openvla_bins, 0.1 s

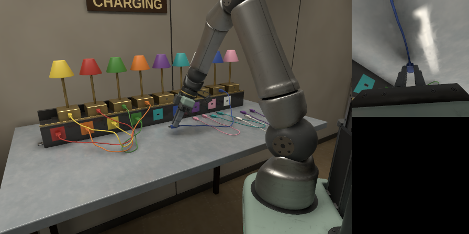R -2 26 957, -39 90 21, 19 30 -93, 17. Base. Camera 377, -3 -95 -32

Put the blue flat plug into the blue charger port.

130 125 133 128 141 133 0 128 128 128
